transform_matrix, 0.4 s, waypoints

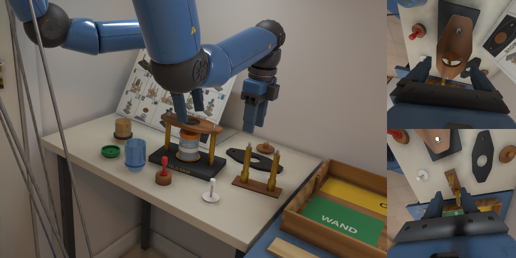R 532 -235 178, 0 0 -100, 100 0 0, 44. L 515 -52 162, 4 -27 -96, 99 15 0, 92. Base. Camera -289 -592 540, 76 50 -40, 58 -81 8
right matrix: 0.001 1.000 -0.001 0.532 1.000 -0.001 0.000 -0.235 0.000 -0.001 -1.000 0.178; gripper: 0.044
left matrix: -0.142 0.989 0.042 0.515 0.951 0.148 -0.273 -0.052 -0.276 0.001 -0.961 0.162; gripper: 0.092
base: 0.000 0.000 0.000

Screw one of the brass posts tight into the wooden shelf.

right matrix: -0.321 0.947 -0.002 0.532 0.947 0.321 0.000 -0.235 0.001 -0.002 -1.000 0.166
left matrix: 0.092 0.992 0.091 0.507 0.972 -0.069 -0.224 -0.010 -0.216 0.109 -0.970 0.175; gripper: 0.078
